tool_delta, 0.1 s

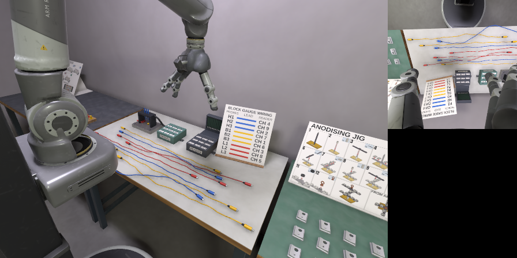R 8 263 708, 0 100 0, -79 0 61, 152, tips 0 -93 176, 30 125 157, 0 90 178, -30 125 157. Camera 667, 2 49 87, 100 -4 0

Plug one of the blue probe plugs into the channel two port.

R500500500500501500499t500507500i500501500m500493500r500501500
